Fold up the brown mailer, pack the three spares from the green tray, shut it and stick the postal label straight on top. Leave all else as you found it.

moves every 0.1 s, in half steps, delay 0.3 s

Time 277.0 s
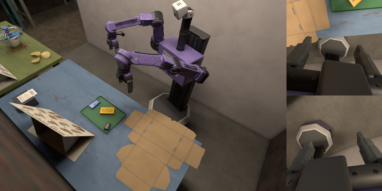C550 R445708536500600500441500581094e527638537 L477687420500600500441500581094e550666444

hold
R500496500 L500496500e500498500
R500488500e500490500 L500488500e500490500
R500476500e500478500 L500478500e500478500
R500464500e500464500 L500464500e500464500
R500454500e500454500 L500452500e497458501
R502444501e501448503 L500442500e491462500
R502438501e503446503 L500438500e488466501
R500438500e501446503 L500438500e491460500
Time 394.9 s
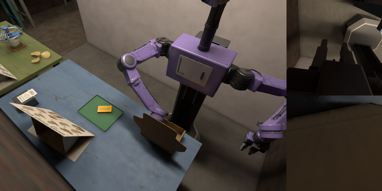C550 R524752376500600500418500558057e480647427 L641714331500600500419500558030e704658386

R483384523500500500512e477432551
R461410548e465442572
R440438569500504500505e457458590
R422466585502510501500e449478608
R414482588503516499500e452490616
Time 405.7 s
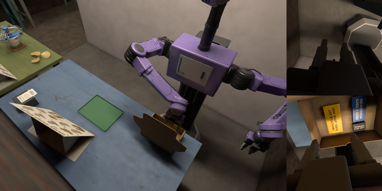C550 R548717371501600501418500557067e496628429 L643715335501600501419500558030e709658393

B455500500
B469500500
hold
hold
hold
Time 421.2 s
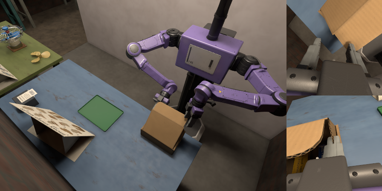C550 R519722393445539426421503561002e487659473 L563697366483597482510519598062e654646359

L449502521506552483500
L434514538504542486500e415510514
L426528552502530490500e408518520
L446534546501516494500
R499500502498500499522 L477532527501506498503
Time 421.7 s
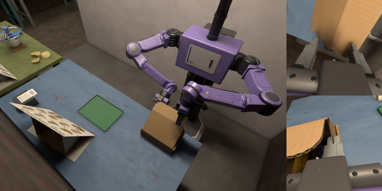C550 R519722393445539426421503561002e487659473 L552698370493599492551511585068e638647360

L498522510
R503500499
hold
hold
hold
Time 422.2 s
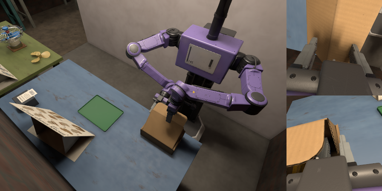C550 R519722393445539426421504561024e487659473 L545704376495600493558509581071e630650362

R508492517501498503500
R516484532503496503500
R522480543505496504500
R515480544505496504500
R478486549510498498500e475478559
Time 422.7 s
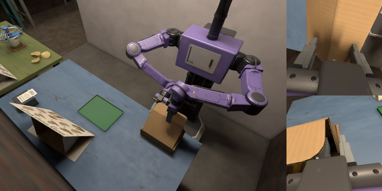C550 R520721395446539426420503560024e487659474 L545704376495600493557509581071e630650362

R437492552518498490497e466450594
R421500543531500481500e470426605
R432504528541500473500e484426589
R448506509547496469500
R457506494549488470500
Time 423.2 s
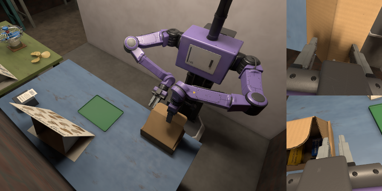C550 R513718406449549429419499558021e482651489 L545704377495600493557509581071e630651362

R462506478546476477500
R463506466543466482496
R464506457542460486500
R467504452539456487500
R467504452536454488500e512484450
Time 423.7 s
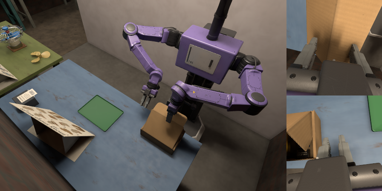C550 R503720405469580448412497547017e482638498 L545704377495600493557509581071e630650362

R469504453536454488500e510502445
R472506450534450489500
R476506445526448490497
R485508441518444490500
R491508437509442491500
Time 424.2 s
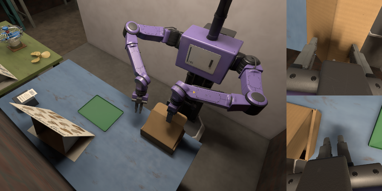C550 R495721394493594468401497513017e484635487 L545704377495600493557509581071e630650362

R497510435504440491500
R497510433500440491500
R500512432499442493500
R505514432496442494500
R528522434492442494500e545560430 Le500498500
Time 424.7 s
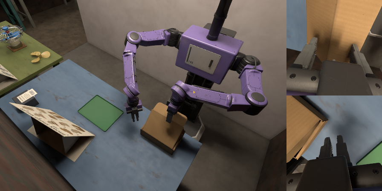C550 R492723380513597478406505468014e488644472 L545704377495600493557509581071e630650362

R552530434486442496500
R580540435481444498500
R595544436478450501500
R593550450482466501500
R577548467
